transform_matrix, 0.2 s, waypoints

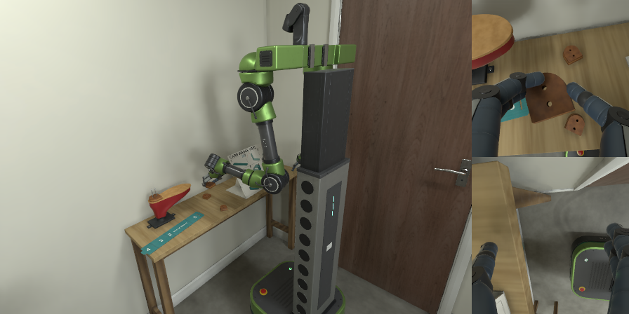R 342 -491 23, 12 -10 -99, -99 -10 -11, 126, tips 0 -75 146, 12 74 147, -12 74 147. L 466 243 174, 66 7 -75, -10 -98 -18, 36, tips 0 27 144, 12 -15 143, -12 -35 147. Base. Camera -667 959 830, 72 -59 -36, -65 -76 -6
right matrix: 0.084 -0.989 0.119 0.342 -0.990 -0.096 -0.102 -0.491 0.112 -0.109 -0.988 0.023; gripper: 0.126; thumb: 0.000 -0.075 0.146; index: 0.012 0.074 0.147; middle: -0.012 0.074 0.147
left matrix: 0.748 -0.096 0.656 0.466 -0.191 -0.979 0.075 0.243 0.635 -0.181 -0.751 0.174; gripper: 0.036; thumb: 0.000 0.027 0.144; index: 0.012 -0.015 0.143; middle: -0.012 -0.035 0.147
base: 0.000 0.000 0.000

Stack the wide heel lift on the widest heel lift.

right matrix: 0.084 -0.989 0.120 0.342 -0.990 -0.096 -0.103 -0.491 0.113 -0.110 -0.987 0.023
left matrix: 0.756 0.265 0.599 0.480 0.088 -0.947 0.308 0.302 0.649 -0.180 -0.740 0.207; gripper: 0.021; thumb: 0.000 0.013 0.141; middle: -0.012 -0.012 0.142
